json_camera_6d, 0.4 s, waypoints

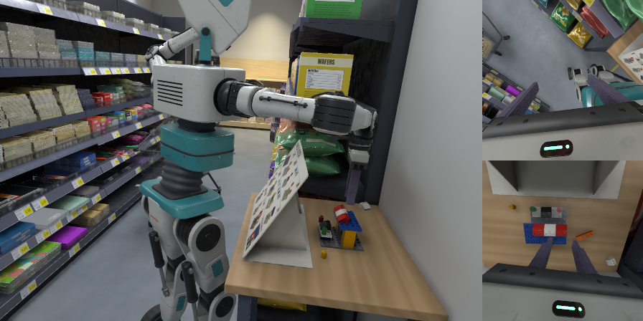R 354 120 1042, -7 95 29, 24 -27 93, 50. L -160 -332 1460, -6 96 28, 65 25 -72, 128. Base. Camera 520, 5 -96 -29
{"right": {"position": [0.354, 0.120, 1.042], "rotation": [-0.969, -0.138, 0.205, 0.236, -0.269, 0.934], "gripper": 0.050}, "left": {"position": [-0.160, -0.332, 1.460], "rotation": [0.759, -0.144, 0.635, 0.649, 0.251, -0.718], "gripper": 0.128}, "base": [0.000, 0.000, 0.000]}

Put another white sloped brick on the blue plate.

{"right": {"position": [0.362, 0.119, 1.067], "rotation": [-0.911, 0.047, -0.409, -0.405, -0.283, 0.869], "gripper": 0.050}, "left": {"position": [-0.160, -0.331, 1.460], "rotation": [0.759, -0.144, 0.635, 0.649, 0.251, -0.718], "gripper": 0.128}, "base": [0.000, 0.000, 0.000]}
